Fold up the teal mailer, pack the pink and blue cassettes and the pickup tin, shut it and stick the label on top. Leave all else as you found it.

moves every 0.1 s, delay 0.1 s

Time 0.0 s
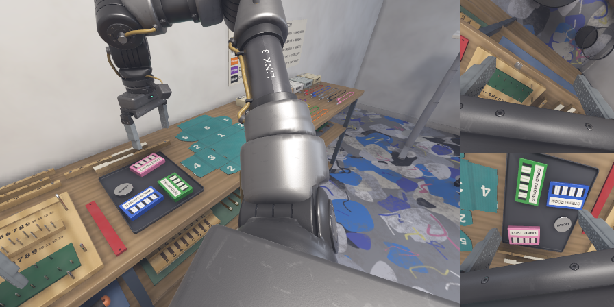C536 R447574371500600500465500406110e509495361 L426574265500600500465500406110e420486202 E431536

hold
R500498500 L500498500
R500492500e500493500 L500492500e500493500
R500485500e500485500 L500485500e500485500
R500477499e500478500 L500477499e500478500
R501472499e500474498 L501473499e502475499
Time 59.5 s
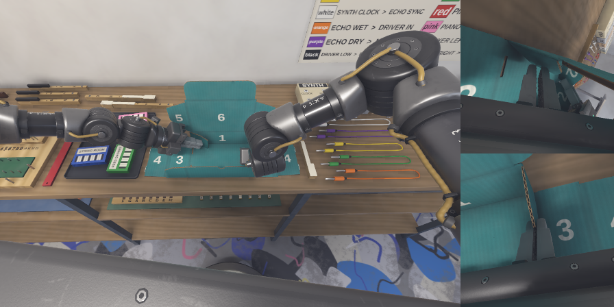C555 R521643351499577563600500502002e568550323 L476641359575560528560421511005e375567313 E507555

hold
L500500501
L500500501
hold
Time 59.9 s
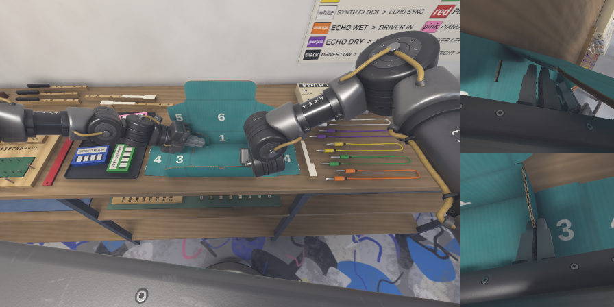C555 R521643351499577563600500502002e568550323 L477641360575560528560420511005e377568314 E507555

hold
L499500500
hold
hold
hold
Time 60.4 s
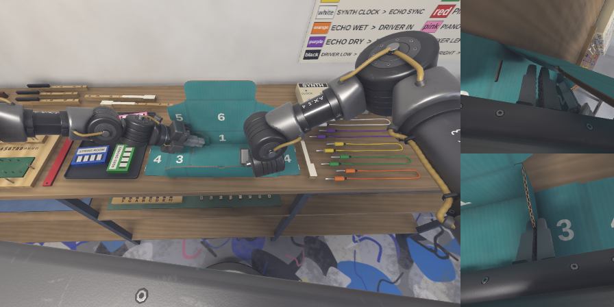C555 R521643351499577563600500502002e567550323 L477641360575560528560420511005e377568314 E507555

L500500501
hold
L492500493500501500500
L479499482500503501500
L465499478500504501500
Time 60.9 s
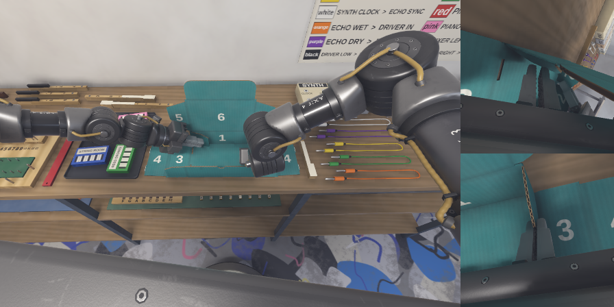C555 R521643351499577563600500502002e567550323 L475641358575560528560421511005e376567313 E507555

L458498484500505501500
L453495488500509501500e475484476
L450490489500513501500e477479477
L455488479499513500500
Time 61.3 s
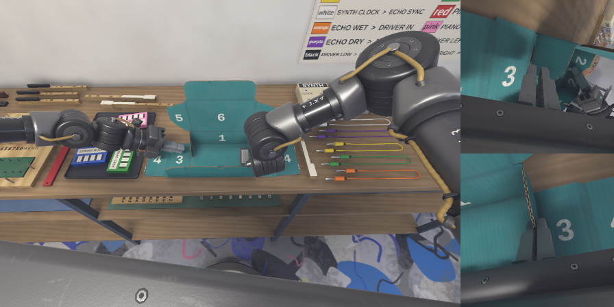C555 R521643351499577563600500502002e568550323 L458639352576561521562421505005e366563304 E507555

L464489466499509500500
L474491455
L480493450
L491498449
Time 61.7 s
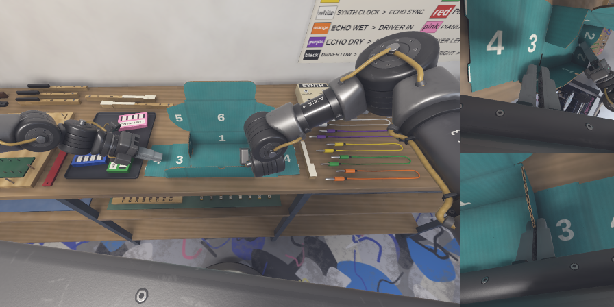C555 R521644351499577563600500502002e568550323 L445635338578561513562422499005e356558291 E507555

L507504450
L523511466500503501500
L533516489500505502500e514508528
L530515512501506503500e522506541
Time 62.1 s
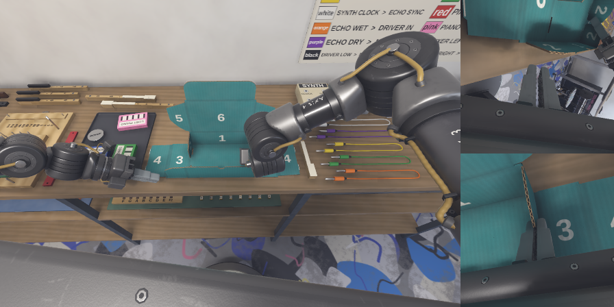C555 R521644351499577563600500502002e568550324 L449638322578562511563422497005e351559282 E507555

L519510526502504502500
L512504533505502501500
L511501535507501501500
L517500532509500501500
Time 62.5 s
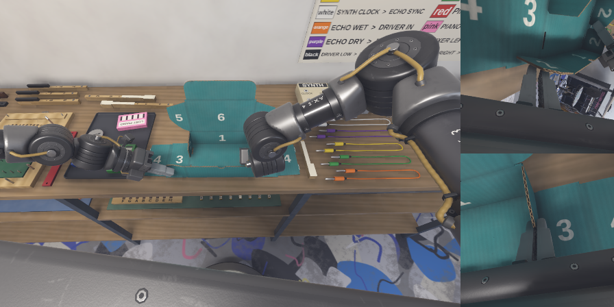C555 R522643351499577563600500501002e567550323 L456641331577563510564424491005e358560295 E507555

L525500528509500500500
L532500518507502501500
L535500507504505504500
L535499495502507506500
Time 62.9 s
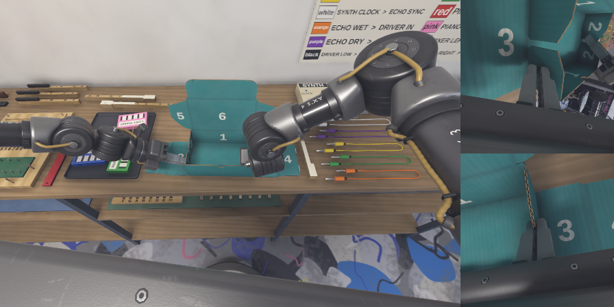C555 R522643351500577563600500501003e567550323 L464641340576563515565426483005e365563303 E507555

L532500485501508506500e524496525
L523500484500506505500
L512500490
L503500497500501501500
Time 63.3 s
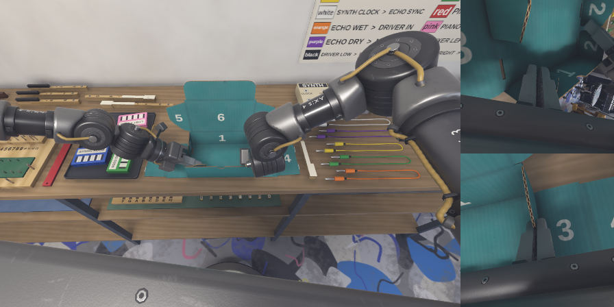C555 R521644351499577563600500502002e567550323 L476641337572568509568431475005e374562313 E507555

hold
hold
hold
L498500501500499499500
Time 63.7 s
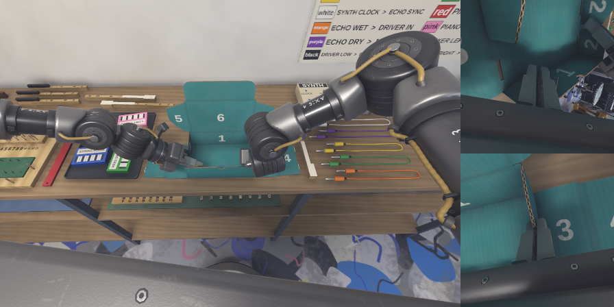C555 R521644351498577563600500502002e568550323 L477641336572569509568432474005e375562314 E507555

L485500509500496497500
L470500517499492494500
L456499516497490493500
L450496510494490493500
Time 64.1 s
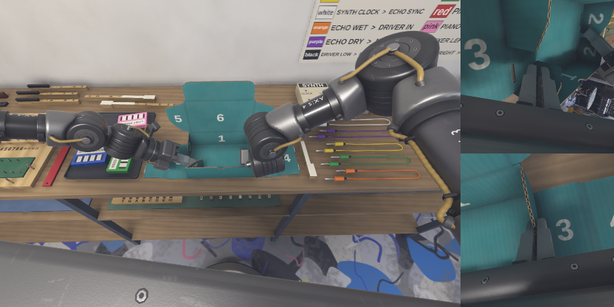C555 R521644351498577563600500502002e567550323 L470641340575565513567428480005e370563309 E507555

L447493506490492494500
L445491507489494496500e476486470
L443494508495497500500e480486473
L442499506504501503500e482488474
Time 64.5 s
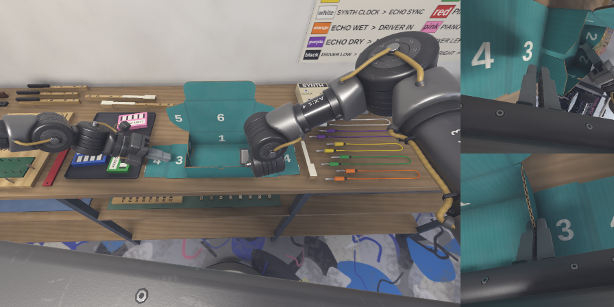C555 R521644351499577563600500502002e568550323 L449638343578562513563422495005e359560296 E507555

L442502505509504505500
L444503505510504505500
R501499501499500503500 L463502504507503504500
R502496501499500506500
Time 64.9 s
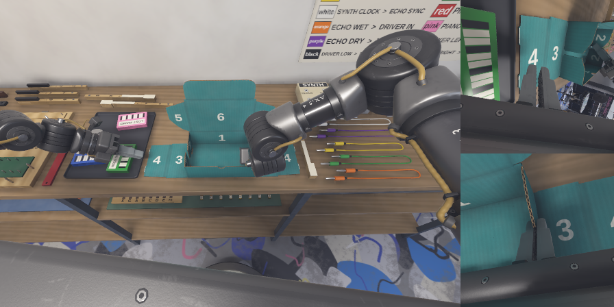C555 R521643351498577563600500502002e568549323 L427638344575564517567427485005e353555286 E507555

R502494501500500508500
R503493500500500508500
R502493499500500508500
R501492499500500508500 L501500500500499500500
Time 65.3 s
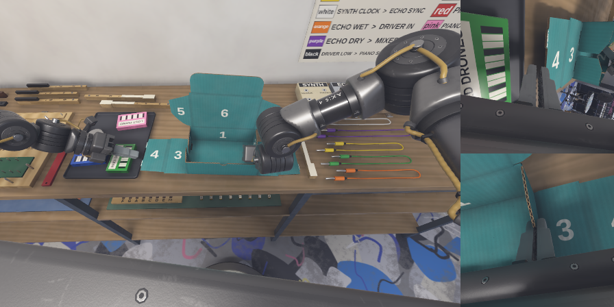C555 R522641351492577563600508502002e575549323 L425638345574565517567428483005e352555284 E507555

L510503500497493499500
L520506500494487498500
R500501501500500499500 L524506500494486498500
R499503500500500497500 L518502500495489498500
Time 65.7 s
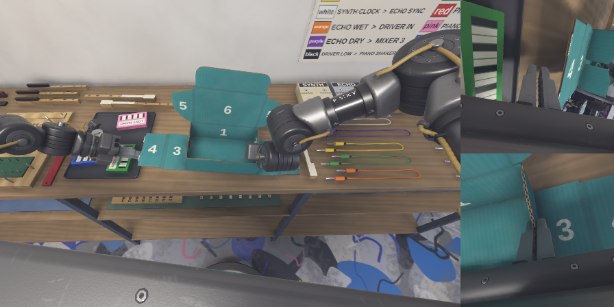C555 R522639351487577563599515502002e581549322 L430640345573565522567426494005e352556284 E507555

R499505500500500494500 L511497500498494498500
R498507499500500492500 L506494500499498497500
R498508500500500491500 L505492500
R498507500501500491500 L505491501500500498500
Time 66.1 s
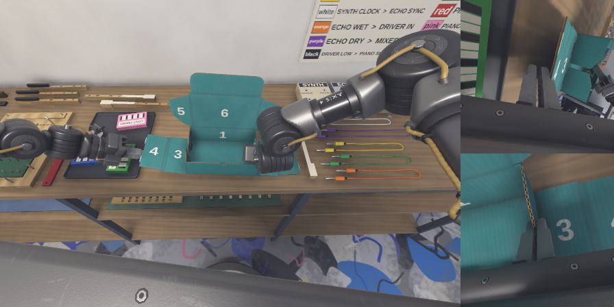C555 R522642351493578563600507502002e575549323 L434639345573563525565424501005e352557285 E507555

L509484506
R500502499 L514478511501500499510
L520474514502498498500
L525476514503496497535
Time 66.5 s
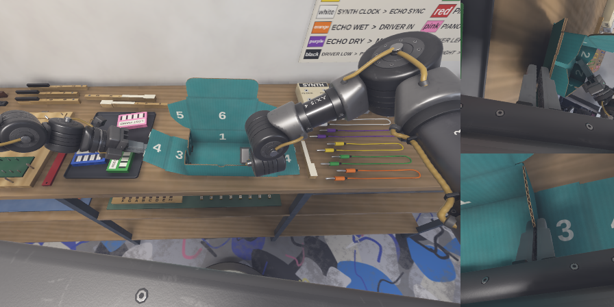C555 R522643351498577563600501501002e569550323 L438632348574562526564423501005e353556286 E507555

L529481513504494496500
L530487512505494497538e508501514
L533492511505494497500e511504518
L533496510505494498500e513506520
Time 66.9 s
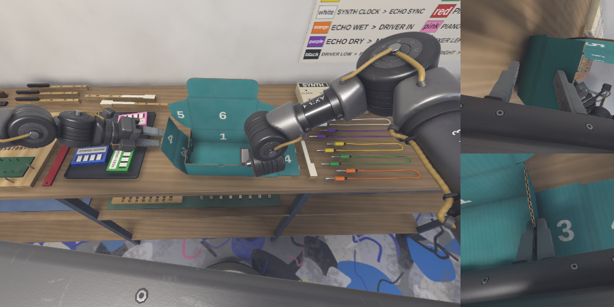C555 R522643351499577563600501501003e568550323 L447626352574558533561421501051e355556290 E507555

L534503509504494500500e516510523
R500501500 L531506508503495502500e517507524
L521505506502497502500
hold
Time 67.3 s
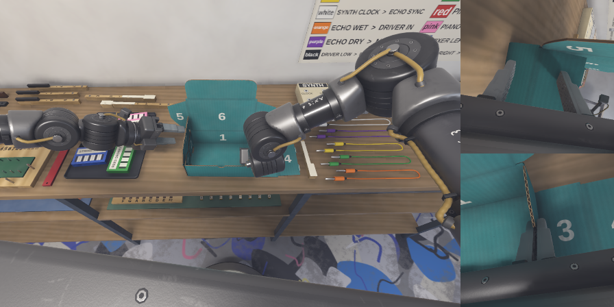C555 R522643351499577564600500501002e568550323 L460626356572555542560420501060e361559299 E507555

hold
hold
L509504498501498505500
L518508496502497511496
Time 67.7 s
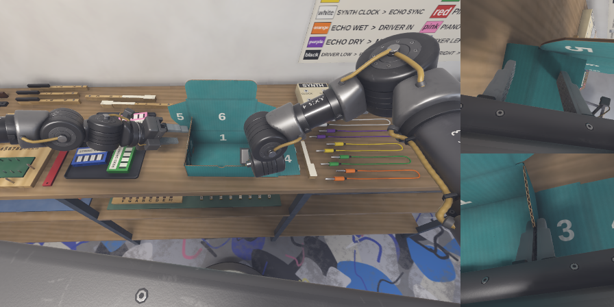C555 R522643351499577563600500501002e568550323 L462627357571556544561421501060e363560301 E507555

L522510495502497517500
L519510496502498520500
L513510497501500525500
L509510498500501529500
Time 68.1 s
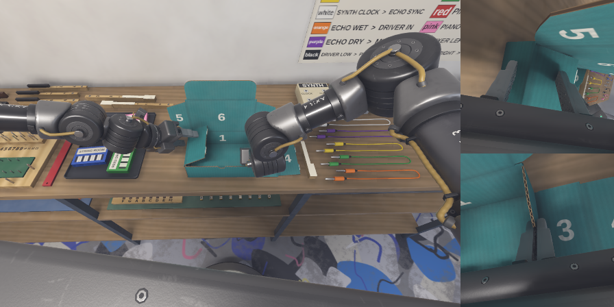C555 R522643351498577563600500502002e568550323 L469630355558566548575434502056e371558310 E507555

L505509500499501532500e574458553
L504508501499500532494e588455549
L502507502500500531500
L501508502500500528492
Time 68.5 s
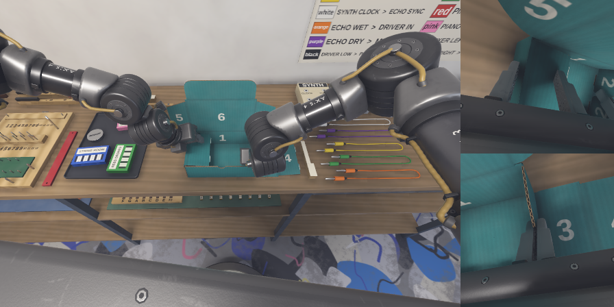C555 R522643351498577563600500502002e568550323 L471634355524585547596472502050e396545329 E507555

L499513502500499522500
L499518501500499515497
L497523501500500508500
L496524501499500503497
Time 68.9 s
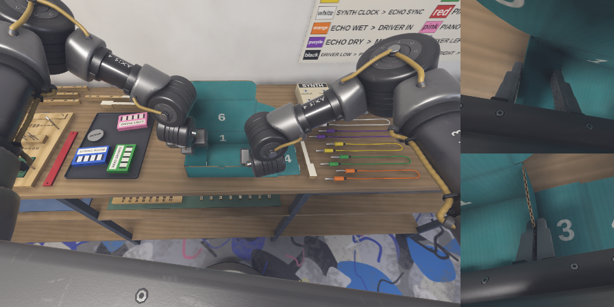C555 R521644351499577563600500502002e568551324 L471639355500588547600499502042e422539337 E507555

L496519500
L497512500500500500490
L496505500500500500489
L496503500500500500490
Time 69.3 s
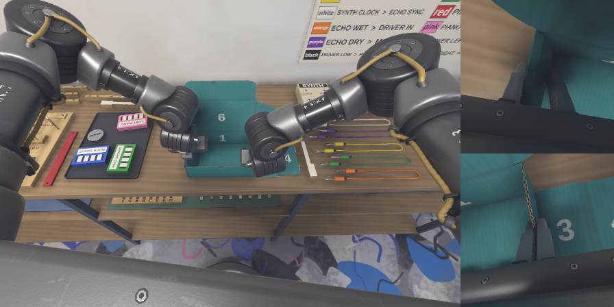C555 R522644351498577563600500502002e569551323 L469644355499588547600500502030e424545337 E507555

L494501500500500500490
L493501500500500501490
L492500500499500501490
L492500500499500502490
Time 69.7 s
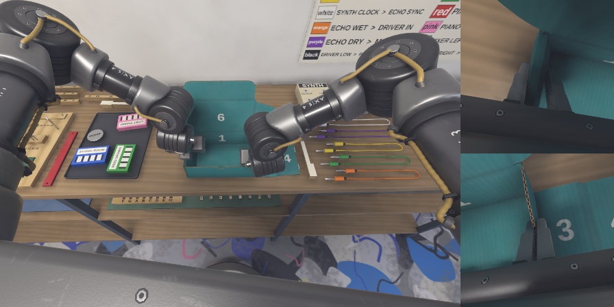C555 R521644351499577563600500502002e568551323 L468644355500588547600498502023e421545337 E507555

L494500500499500502490
L495500501500500502491
L497501501500500502492
L498501501500500502493
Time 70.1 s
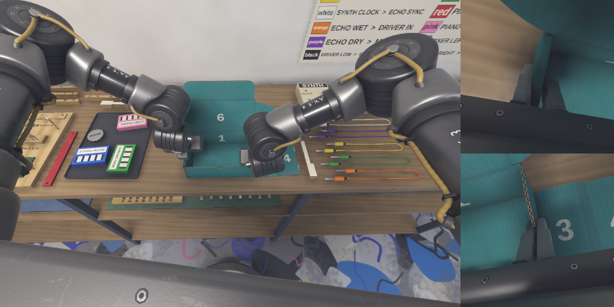C555 R521644351499577563600500502002e568551323 L467644355501588547600498502013e419545336 E507555

L499501501500500502494
L499501501500500501495
L499501501500500501495
L499501501500500501497
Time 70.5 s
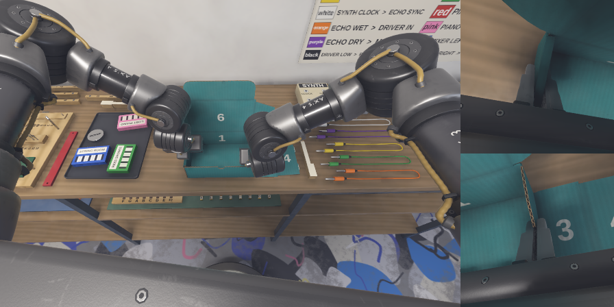C555 R521644351499577563600500502002e568551323 L466644355500588547600500502009e420544337 E507555

L500504501501500500500
L500507500503500500500
L500510500504500500500
L500513500504500500506
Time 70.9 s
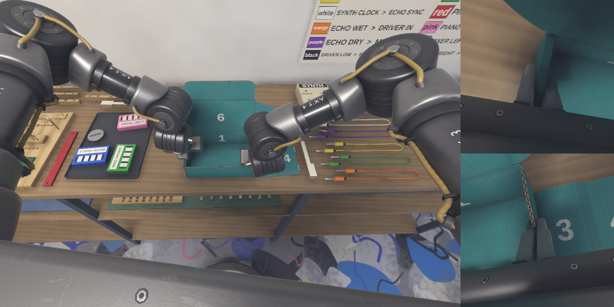C555 R521644351499577563600500502002e568551324 L466644356499587549600500502010e420545337 E507555

L500516500e499520499
L499515500502500500506e496521500
L499517500e498522499
L499517501e501519500
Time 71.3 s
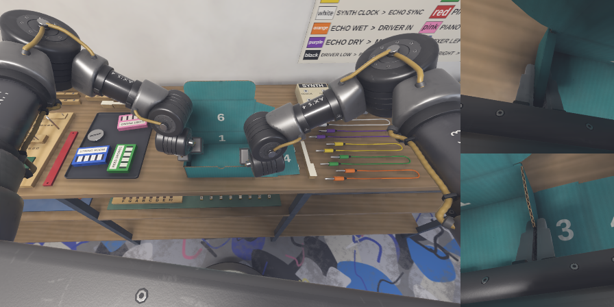C555 R521644351499577563600500502002e568551324 L466646356499587549600500502010e420548337 E507555

L499518501
L499518502
R500501502500500500500 L500501502500500500500
hold
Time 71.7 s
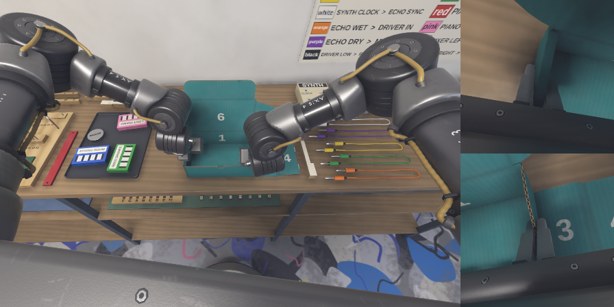C555 R521643351499577563600500501002e568550324 L466646355499588547600500502010e418549337 E507555

hold
hold
hold
L500500501502500500490
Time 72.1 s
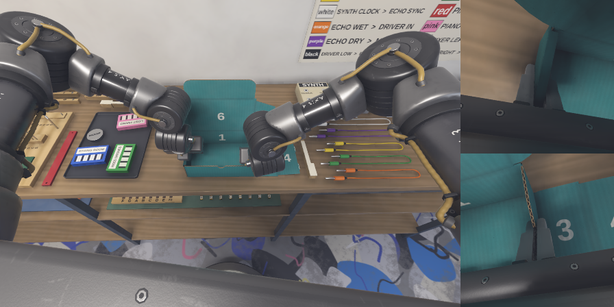C555 R521643351499577564600500501002e568550323 L466646355499589546600500502009e418548336 E507555

R500502500499500500531
hold
hold
hold
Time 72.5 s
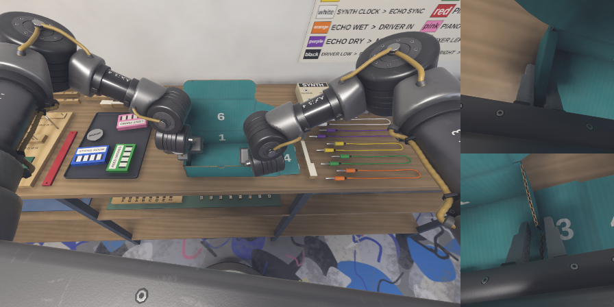C555 R521643351499578563600500502020e568550323 L466646355500589546600500502009e418548336 E507555

hold
hold
R500500501
R500495498
R500488494
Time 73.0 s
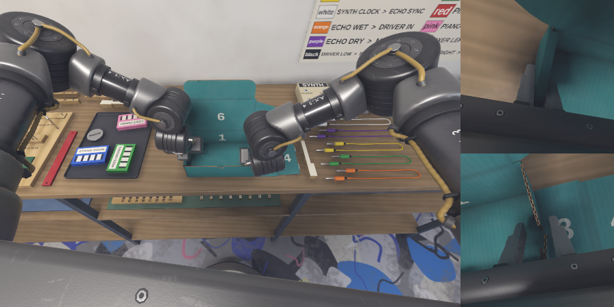C555 R521643351499578563600500502033e568550323 L466646355500589546600500502009e418548336 E507555

R499476487e491479500
R502467482499500502500e494466499
R512467483493499509500e537467496
R524473488487498517475e591479487
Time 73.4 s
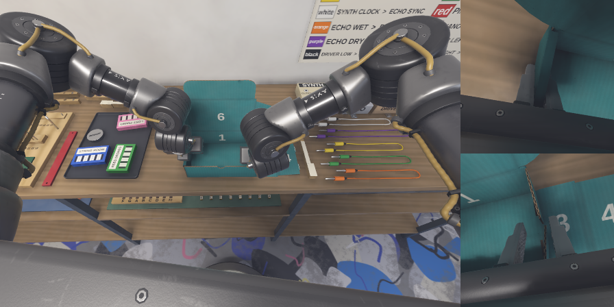C555 R521636346498578563600501502033e566543323 L466646355500589546600500502009e418549336 E507555

R536484496483497524500e626497473
R541491502484496527500e631514456
R544498505485495528500 L501501501
R546502508488494527500
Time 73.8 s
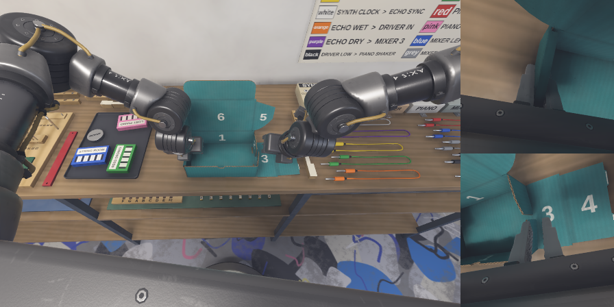C555 R531628343479585549597523502015e605539314 L466646355499589546600500501009e418549336 E507555

R547510509491491525500
R547518509493487523500
R546524509495483521500
R544526509497480520500
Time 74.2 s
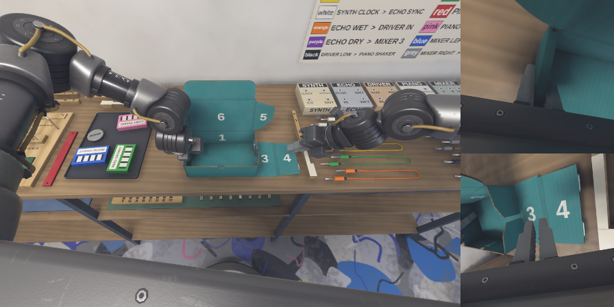C555 R550632346444577529582557506007e636553293 L466646355500589546600500501009e418549336 E507555

R532520506499484514500 L499499501501500498500
R516510502 L499497501502500495500
L499495500502500493500
R498500498500500500500 L498493499501500492500
